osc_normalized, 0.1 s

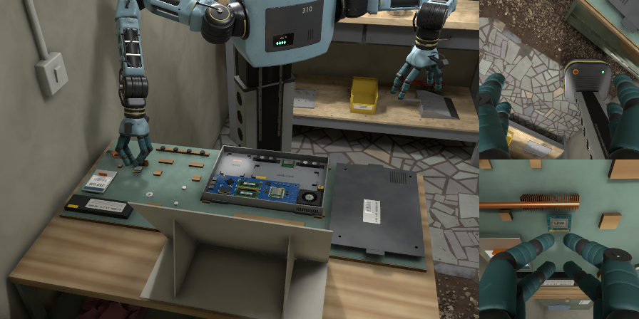R 217 -569 63, 32 -22 -92, 56 83 0, 9, tips 18 -13 131, 19 12 131, -19 13 131, -19 -12 131. L 415 268 219, 0 0 -100, 0 -100 0, 112, tips 19 66 131, 19 -66 131, -19 -66 131, -19 66 131. Base. Camera 1407 -665 925, -75 27 -60, 36 93 -3

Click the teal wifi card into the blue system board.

[-0.005, 0.004, -0.025, 0.012, -0.005, -0.001, 0.84, 0.000, 0.000, 0.000, 0.000, 0.000, 0.000, 0.000, 0.000, 0.000, 0.000, 0.000, 0.000, 0.000, 0.000, 0.000, 0.000, 0.000, 0.000, -1.00, 0.000, 0.000, 0.000, 0.000, 0.000, 0.000, 0.000, 0.000, 0.000, 0.000, 0.000, 0.000, 0.000, 0.000, 0.000]
